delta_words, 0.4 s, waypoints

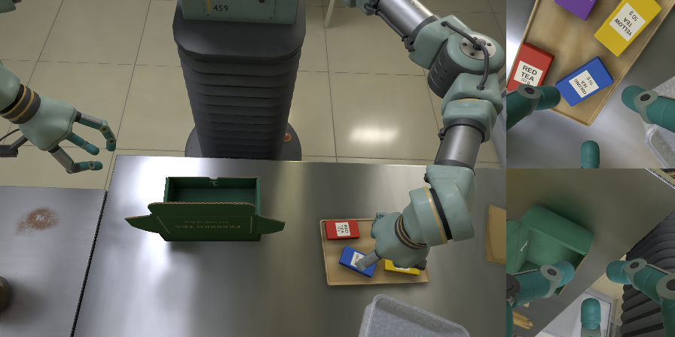R -290 594 329, 42 91 -2, 5 1 100, 32, tips 0 -24 147, 21 12 147, -21 12 147. L 264 674 155, 0 100 0, 88 0 -48, 59, tips 0 38 146, 32 -19 146, -32 -19 147. Base. Camera 789, 2 89 45, 100 -2 0

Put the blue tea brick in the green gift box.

R down 1 near 1 tipaway 0t500500500i500500500m500500500 L down 69 near 2 ccw 4 open 1t500499500i499501500m499500500
